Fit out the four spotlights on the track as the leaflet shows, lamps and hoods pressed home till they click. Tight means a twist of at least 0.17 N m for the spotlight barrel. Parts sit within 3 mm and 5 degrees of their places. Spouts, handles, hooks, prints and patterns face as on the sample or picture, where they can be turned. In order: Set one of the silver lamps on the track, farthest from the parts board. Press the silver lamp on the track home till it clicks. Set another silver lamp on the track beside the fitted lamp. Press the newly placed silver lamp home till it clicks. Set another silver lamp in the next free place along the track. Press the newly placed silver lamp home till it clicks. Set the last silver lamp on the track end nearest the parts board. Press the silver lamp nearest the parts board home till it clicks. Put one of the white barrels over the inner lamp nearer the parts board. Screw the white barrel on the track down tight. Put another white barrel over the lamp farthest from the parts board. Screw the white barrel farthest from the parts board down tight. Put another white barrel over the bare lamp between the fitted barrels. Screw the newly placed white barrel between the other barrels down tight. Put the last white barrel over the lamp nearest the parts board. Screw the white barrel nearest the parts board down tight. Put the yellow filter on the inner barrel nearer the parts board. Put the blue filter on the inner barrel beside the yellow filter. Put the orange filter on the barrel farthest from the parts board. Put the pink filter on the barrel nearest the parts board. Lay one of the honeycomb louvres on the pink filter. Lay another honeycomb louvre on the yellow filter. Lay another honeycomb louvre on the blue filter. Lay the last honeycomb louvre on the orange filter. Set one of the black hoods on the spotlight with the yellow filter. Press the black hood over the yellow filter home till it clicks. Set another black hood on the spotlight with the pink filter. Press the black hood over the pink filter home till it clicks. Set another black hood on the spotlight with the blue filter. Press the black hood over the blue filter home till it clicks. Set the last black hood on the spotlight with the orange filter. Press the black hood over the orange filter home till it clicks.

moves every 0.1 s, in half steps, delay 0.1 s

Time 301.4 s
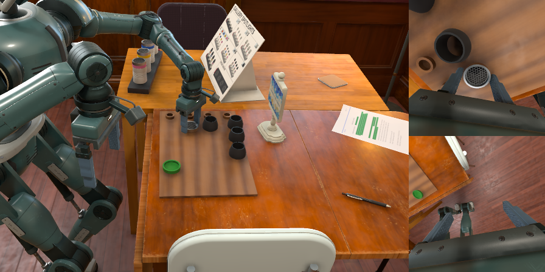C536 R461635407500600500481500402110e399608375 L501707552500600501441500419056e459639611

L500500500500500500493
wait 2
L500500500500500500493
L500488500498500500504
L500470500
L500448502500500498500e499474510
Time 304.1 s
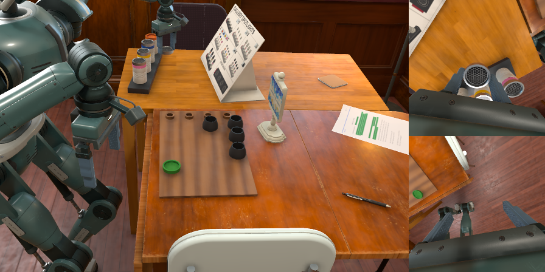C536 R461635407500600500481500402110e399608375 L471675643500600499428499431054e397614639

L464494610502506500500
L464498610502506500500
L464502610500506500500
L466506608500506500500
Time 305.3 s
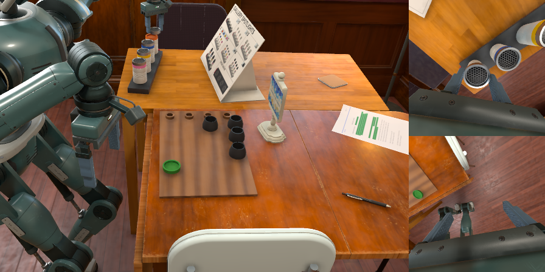C536 R461635407500600500481500402110e399608375 L455676692500600500422500438054e403616639

hold
hold
L493502509500498500500
L486504519500494500500
L480508524500492500500
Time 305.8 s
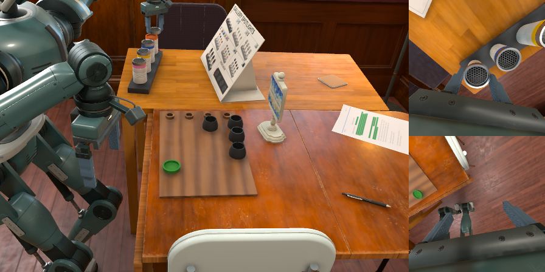C536 R461635407500600500481500402110e399608375 L454676693500600500422500437054e403616639

L482510524502492500500
L486510517502494500500
L491512511500494500500
L496514504
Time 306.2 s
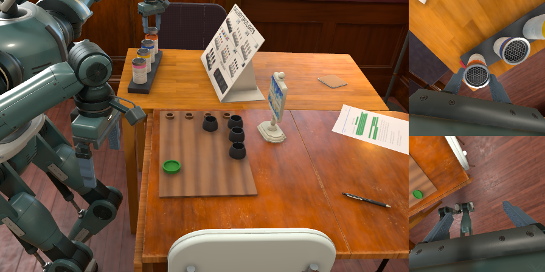C536 R461635407500600500481500402110e399608375 L451678697500600500426500433054e404617639

L498516502
L500516500
L500516500
L500514500
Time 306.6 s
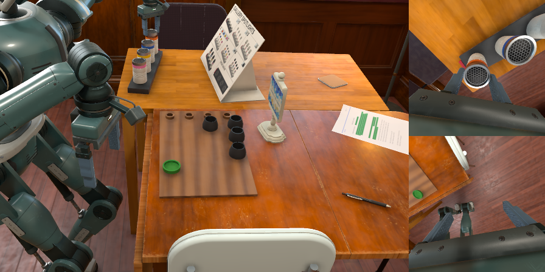C536 R461635407500600500480500402110e399608375 L450682698500600500427500432054e405617639

L500510500
hold
L500502500
hold
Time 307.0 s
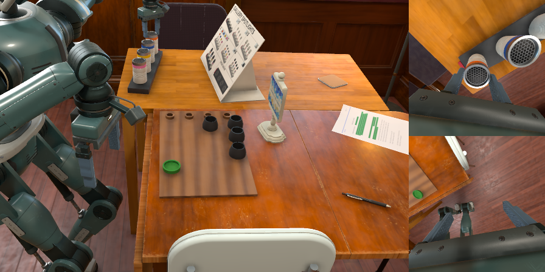C536 R461635407500600500480500402110e399608375 L451683698500600500427500432054e405618639

hold
L500500500500500502513
L500496500
L502480498
L505466491
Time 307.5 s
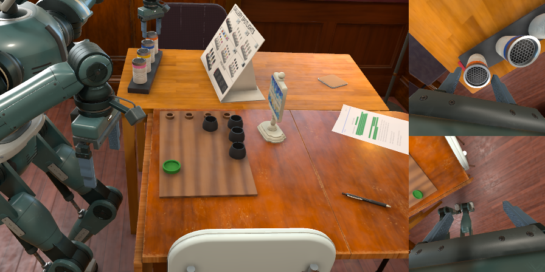C536 R461635408500600500481500402110e399608375 L451682698500600500427500432067e405617639

L519460466
L536464436
L548478415500500498500
L555494404
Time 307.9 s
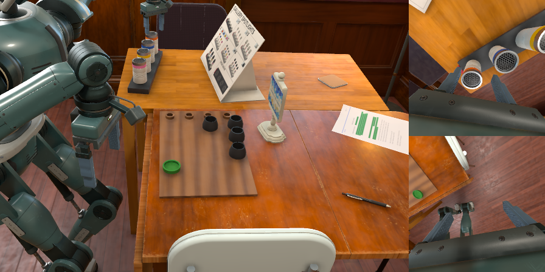C536 R461635407500600500480500402110e399608375 L457675686500600500427500432067e399615639

L559504398
L558506396
L556508396
L558510396
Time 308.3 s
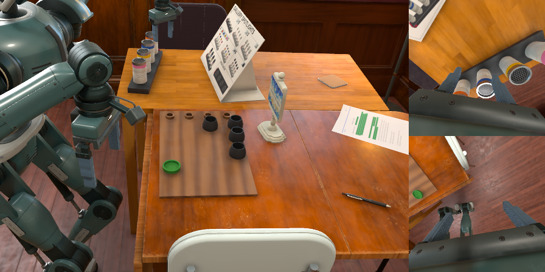C536 R461635407500600500481500402110e399608375 L469675665500600501427500432067e399614639

L559514398
L557514400
L557514398
L557514398
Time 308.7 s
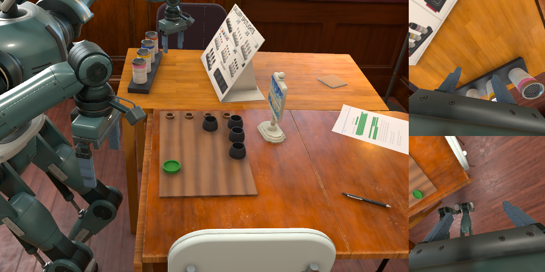C536 R461635407500600500481500402110e399608375 L481678644500600501427500432067e407616639

L557516398
L557516398498500498500
L557516400
L557514400
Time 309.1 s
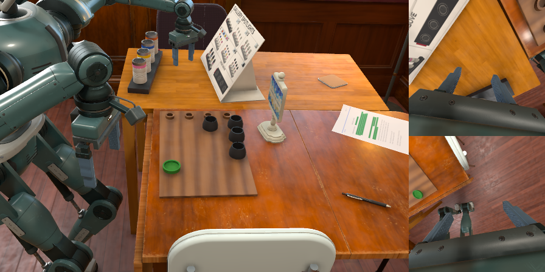C536 R461635407500600500481500402110e399608375 L493682623500600500427500432067e420620637

L557514398
L555516398
L555516400e583520464
L557516398
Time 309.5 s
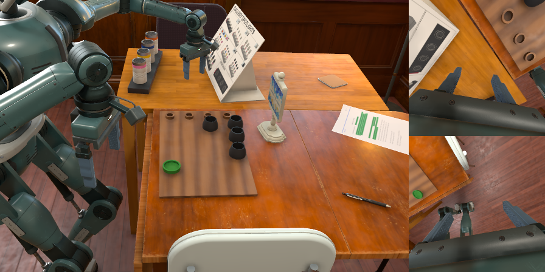C536 R461635407500600500480500402110e399608375 L504685601500600500427500432067e436625631

L557512400
L555514400
L557516400
L557516398
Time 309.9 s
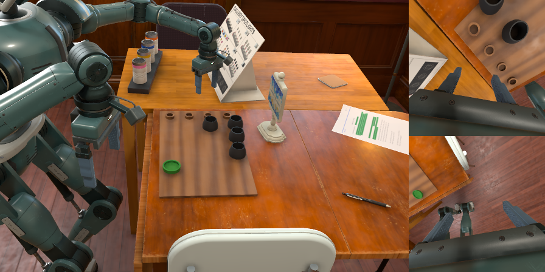C536 R461635407500600500480500402110e399608375 L515687583500600500427500432067e449628623

L557516398
L557514398
L557514398e564504410
L555514400
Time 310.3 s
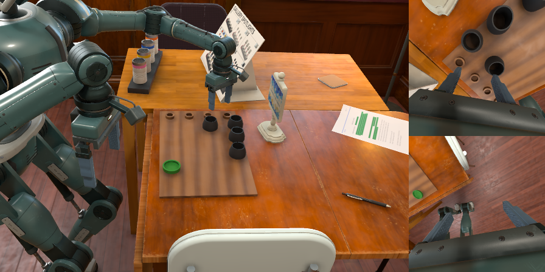C536 R461635407500600500481500402110e399608375 L528691559499600500427500432067e467632602

L553514403
L548514411
L540510430
L528506453
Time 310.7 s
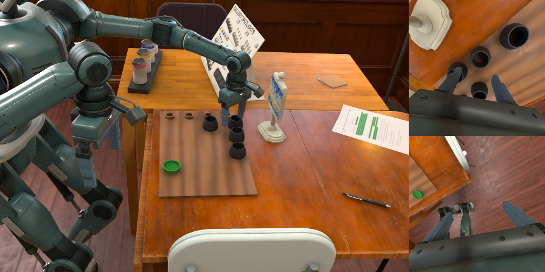C536 R461635407500600500480500402110e399608375 L538694541499600500427500432067e476634582

L514504477
hold
L502500500
hold
hold
